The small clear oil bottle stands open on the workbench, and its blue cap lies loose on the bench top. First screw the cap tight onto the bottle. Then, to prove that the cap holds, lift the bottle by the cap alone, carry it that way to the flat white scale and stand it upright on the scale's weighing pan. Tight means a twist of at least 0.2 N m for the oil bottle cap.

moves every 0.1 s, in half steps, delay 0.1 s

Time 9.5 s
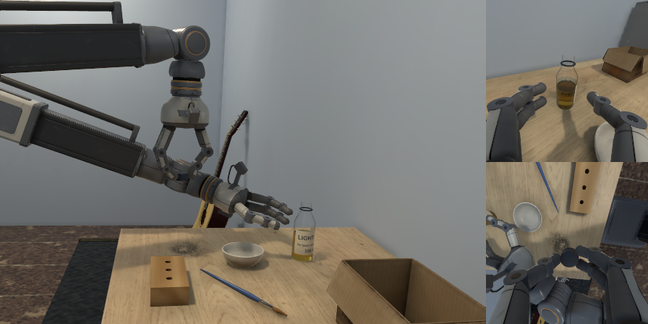C510 R475543467500600500407500463020t500483644i512520646m488520646e453485454 L525568480590526465463500407058t500537645i512462646m488462646e446544496

L543506482t500502500i500500501m500500501
L535506485t500498500i500503500m500503500
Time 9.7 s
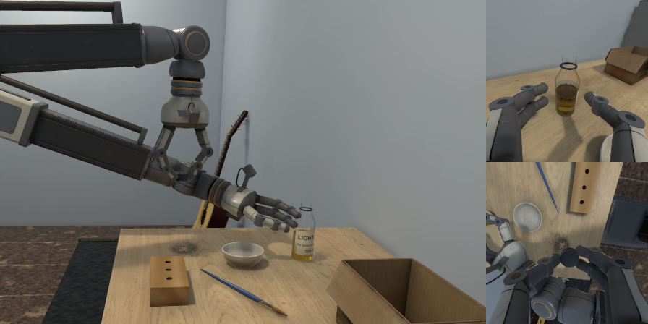C510 R475543467500600500407500463020t500483644i512520646m488520646e453485454 L530569478590526465464500407051t500533645i512465646m488465646e450545494

L522504489t500499500i500501500m500501500
L512500492t500492499i500506499m500506499
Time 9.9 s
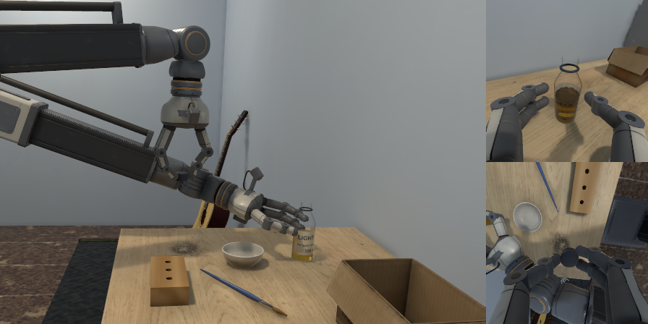C510 R475543467500600500407500463020t500483644i512520646m488520646e453485454 L534570477590526465464500407052t500535645i512465647m488465647e454546493

L504498496t500498500i500502500m500502500
Lt500493499i500506499m500506499
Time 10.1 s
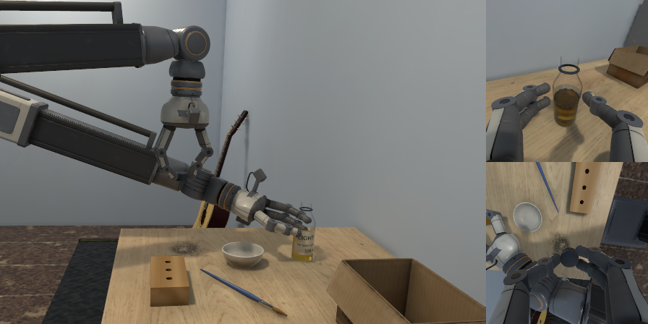C510 R475543467500600500407500463020t500483644i512520646m488520646e453485454 L535570477590526465464500407045t500530644i512468646m488468646e456546492

Lt500498501i500503500m500503500
Rt500505498i500497500m500497500 Lt500497501i500504501m500504501
